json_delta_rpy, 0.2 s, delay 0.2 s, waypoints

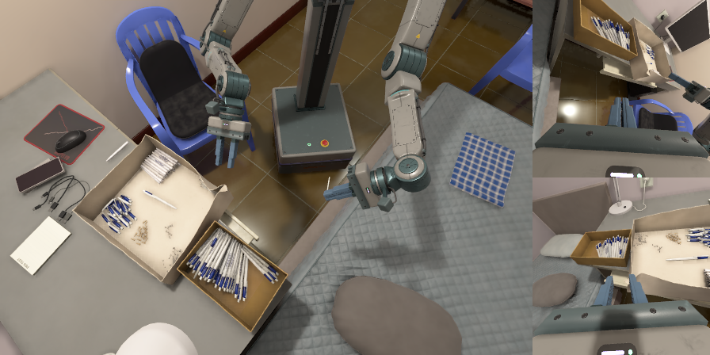R 606 -438 172, 78 -23 -58, -40 -90 -18, 28. L 722 -156 153, -2 -82 -57, -63 -43 65, 2. Camera 960 -342 850, -40 2 -92, 8 100 -1

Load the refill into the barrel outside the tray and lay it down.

{"right": {"position": {"x": -29.0, "y": -113.6, "z": 3.4}, "rotation": {"roll": -2.8, "pitch": 0.5, "yaw": -7.0}}, "left": {"position": {"x": -5.5, "y": 13.2, "z": 17.2}, "rotation": {"roll": 1.6, "pitch": -17.0, "yaw": -11.5}, "grip": 0.00}}
